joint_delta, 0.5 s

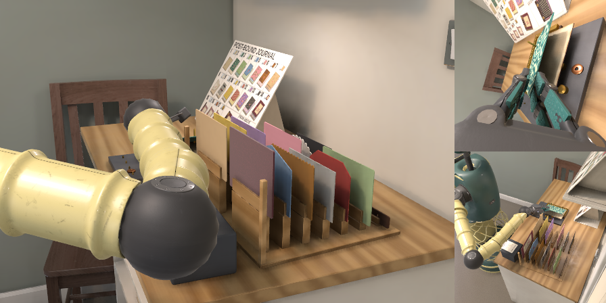R joints 82 30 90 126 50 31 115, 566 235 96, 18 88 -43, 8 -45 -89, 13. Torso joints 516. Base. Camera 505 -993 463, 17 93 -31, 98 -18 0

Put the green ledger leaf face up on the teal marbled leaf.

R605564491529674524472510 T501 B500500500
